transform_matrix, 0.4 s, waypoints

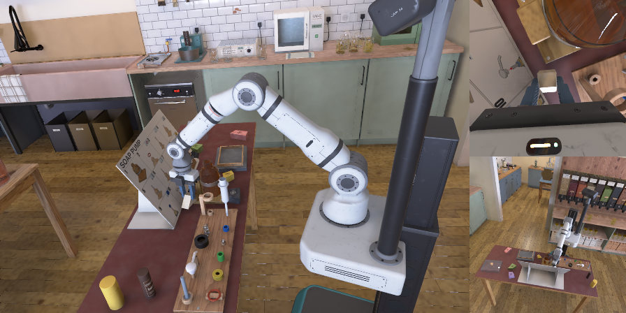R 658 55 65, 0 0 -100, -100 0 0, 32. Base. Camera 2 897 850, 39 -77 -51, -91 -40 -9
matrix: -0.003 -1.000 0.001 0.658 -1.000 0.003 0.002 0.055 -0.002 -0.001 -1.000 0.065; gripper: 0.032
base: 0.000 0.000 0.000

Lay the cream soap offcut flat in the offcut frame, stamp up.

matrix: 0.095 -0.996 0.002 0.648 -0.996 -0.095 0.003 0.098 -0.003 -0.003 -1.000 0.128; gripper: 0.026
